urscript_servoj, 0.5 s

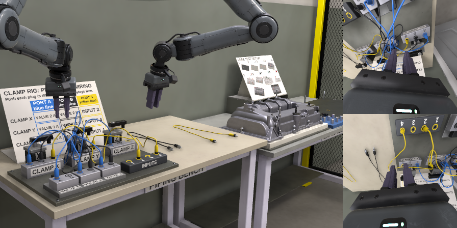R joints -33 43 -35 131 -4 -69 39, 184 -175 226, 21 7 -97, -31 95 0, 21. L joints -40 33 -30 131 10 -69 16, 184 174 225, 22 -7 -97, 31 95 0, 20. Torso joints 774. Base. Camera -1134 570 537, 82 -52 -22, -53 -85 2
servoj([-0.5731, 0.7432, -0.6122, 2.2891, -0.0736, -1.2053, 0.6857]) # right
rq_move(198) # right
servoj([-0.7009, 0.5746, -0.5211, 2.2876, 0.1667, -1.1987, 0.2810]) # left
rq_move(200) # left
set_torso([0.774])
set_base([0.000, 0.000, 0.0000])

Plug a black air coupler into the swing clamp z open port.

servoj([-0.5729, 0.7452, -0.6169, 2.2894, -0.0689, -1.2057, 0.6849]) # right
servoj([-0.7033, 0.5760, -0.5217, 2.2882, 0.1677, -1.1983, 0.2814]) # left
set_base([0.122, -0.054, -0.1870])
